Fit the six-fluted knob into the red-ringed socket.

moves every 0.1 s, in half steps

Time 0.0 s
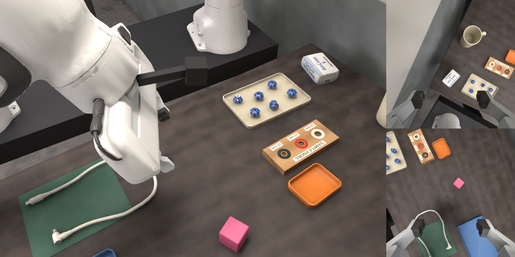C547 R485587328546589503512497401080e351512340 L589577430531593479446499416080e511508539

R500500500500500500460
R507504512499502498460
R518512534500504496460
R532520558500508494500
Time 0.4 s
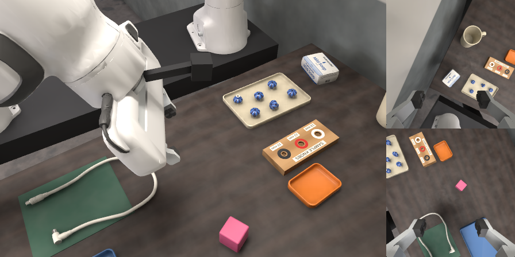C547 R488589333548588502509497400065e353511340 L589577430531593479446499416080e511508540

R542528574499512492460
R549532584498512490500
R549534586498512490500
R547536585500512489500
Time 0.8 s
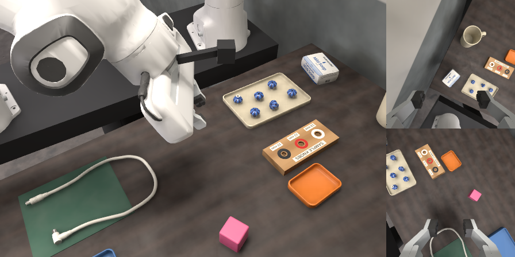C547 R499596351553585496499496400036e369506348 L589577430531593479446499416080e511507539

R548536587500512489500
R546536583500512489500
R547536585498512490500e574512535
R546540583498512490500e566524519
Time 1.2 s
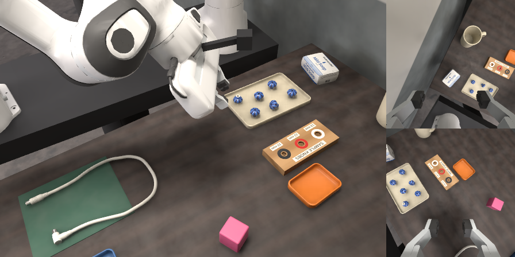C547 R509604369559580490489496401036e387505358 L589577430531593479446499416080e511508539

R546542583500512489500e560532510
R546544583500512489500
R545544581500512489500
R543546580498512490500
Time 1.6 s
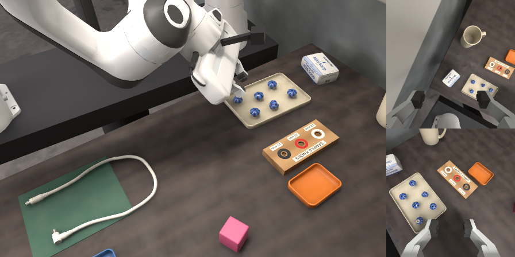C547 R520614387564575484479497402036e400514360 L589577430531593479446499416080e511508539

R543550580498512490500
R542554578500512489500
R540556574500512489500
R536554568501512491500e552558522
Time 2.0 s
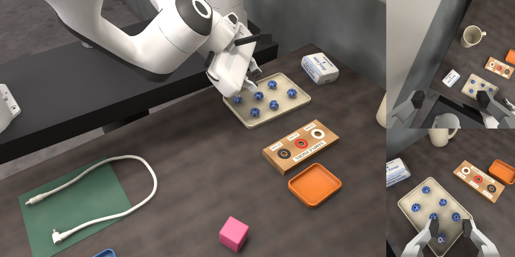C547 R529626404568570478470499405036e413525365 L589577430531593479446499416080e511507539

R529552557501510491500e543556522
R520542539500508494500e532544520
R513530527499506496500
R507516512
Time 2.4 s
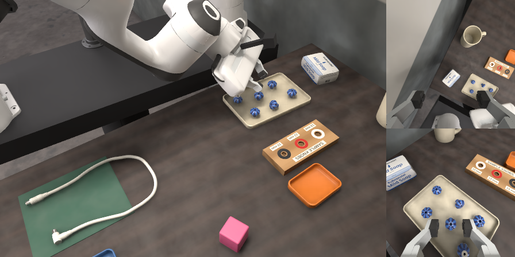C547 R533635412569567474465500406036e421535370 L589577430531593479446499416080e511508539

hold
hold
R500500500
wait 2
R500502500
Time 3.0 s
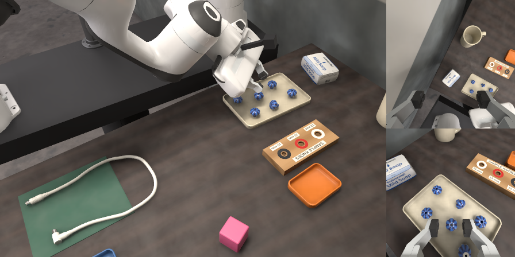C547 R533635412569567474465500406036e421535370 L589577430531593479446499416080e511508540

R498514501
R497528499
R497536499500498500500
R499534498
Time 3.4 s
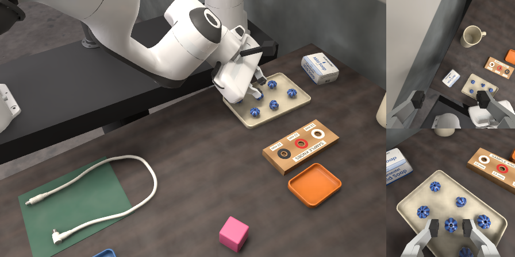C547 R533640412569567474465500406036e423538370 L589577430531593479446499416080e511508539

R499526498
R499518498
R500508500
hold
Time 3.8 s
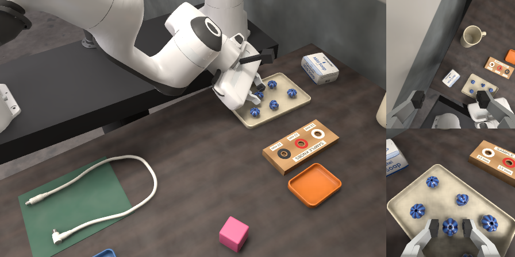C547 R533644412569567474465500406036e424541370 L589577430531593479446499416080e511508540

hold
R500500500500500500464
hold
hold
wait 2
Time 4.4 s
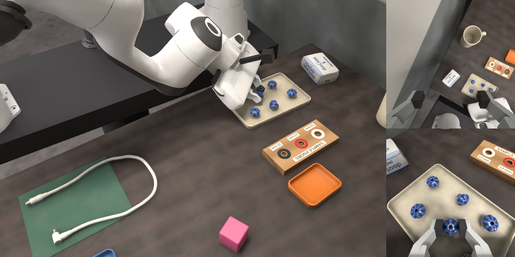C547 R533644412569567474465500406022e424541370 L589577430531593479446499416080e511508540

hold
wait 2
R500486500
R501472497
R507462484e487480488
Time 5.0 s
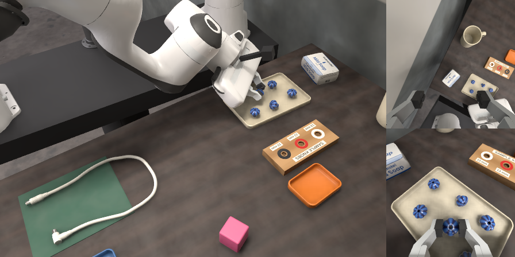C547 R533641412570567474465500406022e423539370 L589577430531593479446499416080e511508539

R513464467
R524468441
R534474424
R536486412
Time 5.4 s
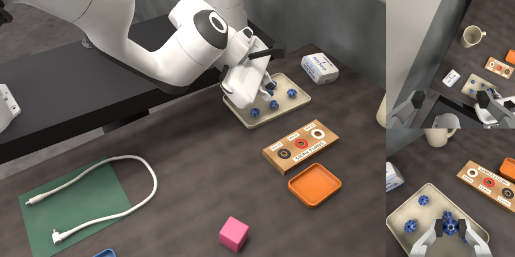C547 R538634400569567474465499406022e420537366 L589577430531593479446499416080e511508540

R537494410e494526470
R538500412
R536506412
R533512426
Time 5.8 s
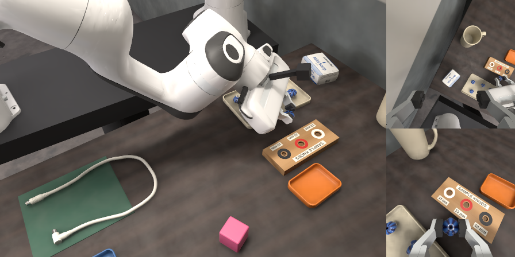C547 R546634381569568474466500406022e420543361 L589577430531593479446499416080e511508540

R526518440
R516520464
R508518482
R502512495
